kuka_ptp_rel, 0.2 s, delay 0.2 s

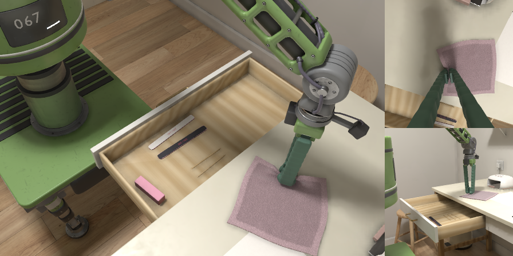R joints -21 91 34 0 55 -7, 774 272 129, 0 0 -100, 47 -88 0, 1. Torso joints 110. Camera 945 -190 856, -46 41 -79, 66 75 1

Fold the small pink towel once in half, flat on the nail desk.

PTP_REL {A1 0.30, A2 -2.32, A3 3.05, A4 0.01, A5 -0.76, A6 -0.30}
GRIP(0.3)
